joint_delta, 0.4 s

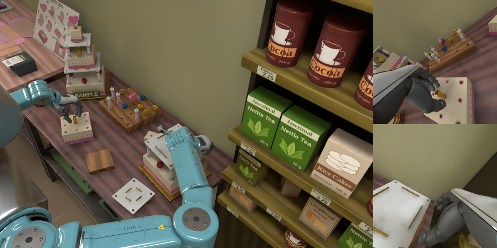R joints 99 39 -92 95 54 -61 82, 647 -145 190, 4 26 -96, 98 -17 -1, 78, tips 15 0 124, 21 93 125, 4 93 125. L joints 15 52 -3 118 30 -78 43, 501 407 97, 0 0 -100, -94 -33 0, 33, tips 16 -23 125, 23 -70 125, 6 -71 125. Torso joints 185. Base. Camera 101 -612 1007, 54 50 -68, 70 -71 3

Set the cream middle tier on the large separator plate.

R500500500500500500500501t500500500i500500500m500499500 L491493496489488517498498t500497500i500503500m500502500 B500500500
